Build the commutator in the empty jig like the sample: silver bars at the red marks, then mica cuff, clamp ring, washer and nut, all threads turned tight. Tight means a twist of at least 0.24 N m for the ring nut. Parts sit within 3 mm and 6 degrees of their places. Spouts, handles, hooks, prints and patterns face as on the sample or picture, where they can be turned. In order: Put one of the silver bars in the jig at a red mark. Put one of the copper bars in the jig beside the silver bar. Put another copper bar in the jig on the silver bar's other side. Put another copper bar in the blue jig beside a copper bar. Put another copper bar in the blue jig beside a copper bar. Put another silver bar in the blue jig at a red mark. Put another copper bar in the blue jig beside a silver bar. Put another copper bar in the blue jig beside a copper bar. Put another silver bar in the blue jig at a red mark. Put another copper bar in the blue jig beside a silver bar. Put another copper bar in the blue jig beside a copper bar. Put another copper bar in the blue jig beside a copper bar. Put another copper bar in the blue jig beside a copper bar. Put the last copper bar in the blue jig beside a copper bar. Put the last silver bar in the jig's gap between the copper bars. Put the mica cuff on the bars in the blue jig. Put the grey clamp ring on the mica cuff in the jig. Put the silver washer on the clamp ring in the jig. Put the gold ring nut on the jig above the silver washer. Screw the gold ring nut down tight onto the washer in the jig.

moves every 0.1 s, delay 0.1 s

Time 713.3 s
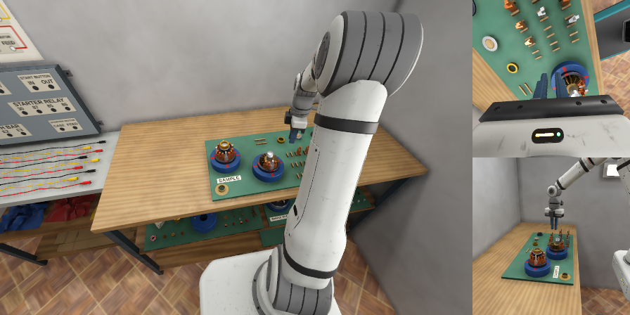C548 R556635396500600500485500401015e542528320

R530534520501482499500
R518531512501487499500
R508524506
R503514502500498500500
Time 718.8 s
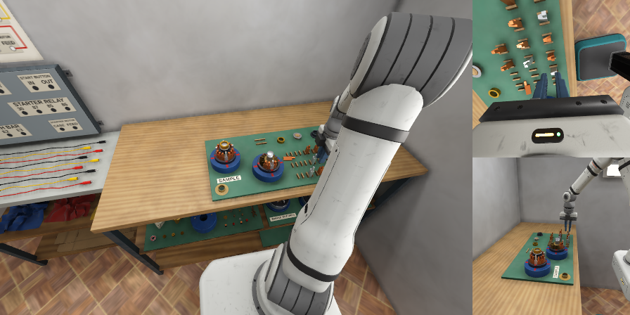C548 R584645379500600500507501400015e552526314

R512516499500494499500
R504508500500498499500
hold
hold
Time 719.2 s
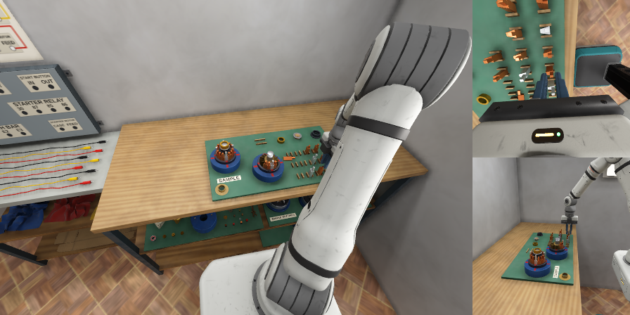C548 R590652378500600500519500402015e557530318

hold
R500505500
R500510499
R500512499
R500509500
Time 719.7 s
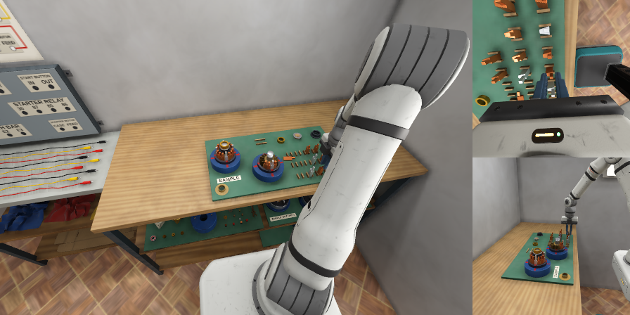C548 R590653378500600500518500402015e557531319

R500505500
hold
hold
hold
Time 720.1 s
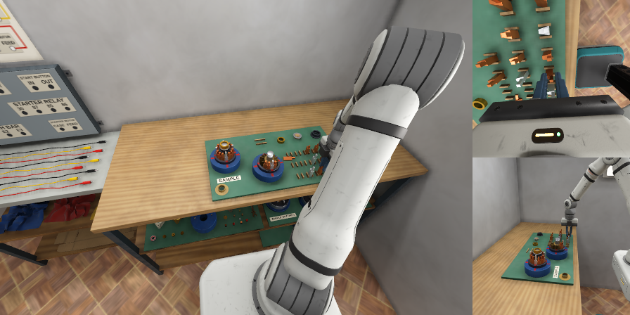C548 R590657378500600500518500402015e558532321

R500500500500500500485
hold
hold
hold
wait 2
